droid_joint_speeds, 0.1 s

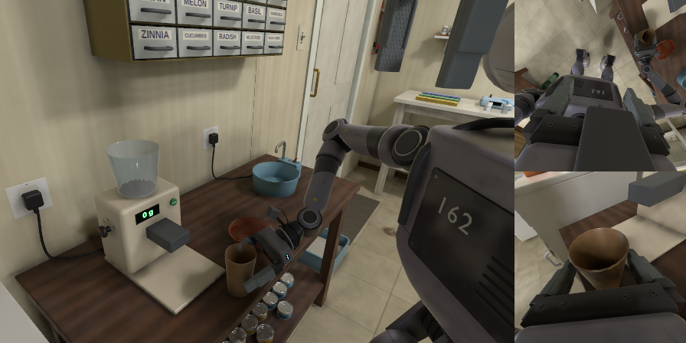R joints 29 79 -80 126 -47 -35 -68, 409 -282 764, 87 30 -40, 33 -94 0, 94. L joints 162 -7 -113 56 -14 110 -119, 277 -33 1258, 0 0 -100, 0 -100 0, 94. Torso joints 293. Camera 490 253 1282, -18 -89 -43, -98 16 7

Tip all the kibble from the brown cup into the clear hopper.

[0.06, -0.05, 0.00, -0.02, 0.18, 0.02, -0.17, 0.00, 0.00, 0.00, 0.00, 0.00, 0.00, 0.00, 0.00, 0.00, 0.000]
